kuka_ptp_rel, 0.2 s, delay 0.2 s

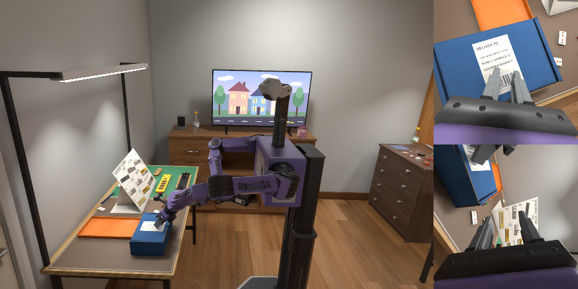R joints 83 24 59 115 -45 115 -9, 525 -55 938, 98 -3 -21, 21 -1 98, 50. L joints 101 25 50 87 63 31 42, 634 77 876, 51 -28 -82, -50 -87 -1, 25. Torso joints 780. Base. Camera 380 1210 1687, -2 -95 -32, -100 2 2

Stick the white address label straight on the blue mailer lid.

R: PTP_REL {A1 -0.10, A2 -0.09, A3 0.10, A4 -0.27, A5 0.20, A6 -0.26, A7 0.06}
L: PTP_REL {A1 2.69, A2 5.68, A3 0.02, A4 2.05, A5 8.12, A6 -0.90, A7 -12.36}
L: GRIP(46.2)
